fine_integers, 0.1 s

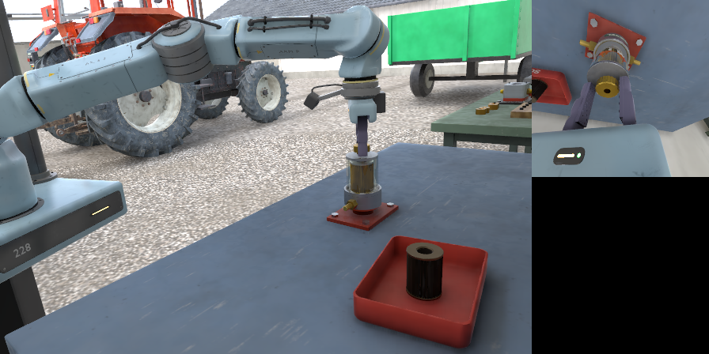R 699 305 138, -1 0 -100, -25 97 0, 37. Base. Camera 850 -453 324, -41 86 -30, 91 40 -9
69919,30512,13833,3921,-31110,48,3723,0,0,0

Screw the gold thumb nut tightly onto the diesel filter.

69377,30251,13833,9527,-29881,64,3723,7,0,-4
